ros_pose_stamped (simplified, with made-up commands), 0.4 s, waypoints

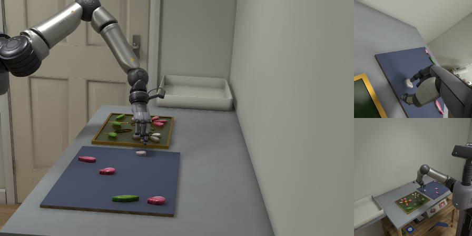R 216 -516 52, 0 0 -100, -80 -60 0, 20, tips 12 17 104, 13 62 105, 5 36 62, -8 34 56. Base. Camera -894 -1115 520, 87 38 -30, 42 -91 5
pose: {position: {x: 0.2162, y: -0.5162, z: 0.0522}, orientation: {x: -0.894, y: 0.449, z: 0.000, w: 0.002}}
gripper: {position: 0.0199}
thumb: {thumb_x: 0.0123, thumb_y: 0.0167, thumb_z: 0.1042}
index: {index_x: 0.0129, index_y: 0.0624, index_z: 0.1050}
middle: {middle_x: 0.0051, middle_y: 0.0361, middle_z: 0.0624}
ring: {ring_x: -0.0084, ring_y: 0.0339, ring_z: 0.0556}
base: {forward: 0.0000, left: 0.0000, turn_left: 0.000}

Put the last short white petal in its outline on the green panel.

pose: {position: {x: 0.1862, y: -0.5279, z: 0.0408}, orientation: {x: -0.877, y: 0.481, z: 0.002, w: -0.001}}
gripper: {position: 0.0200}
thumb: {thumb_x: 0.0125, thumb_y: 0.0165, thumb_z: 0.1043}
index: {index_x: 0.0120, index_y: 0.0620, index_z: 0.1050}
middle: {middle_x: 0.0050, middle_y: 0.0361, middle_z: 0.0625}
ring: {ring_x: -0.0083, ring_y: 0.0339, ring_z: 0.0557}
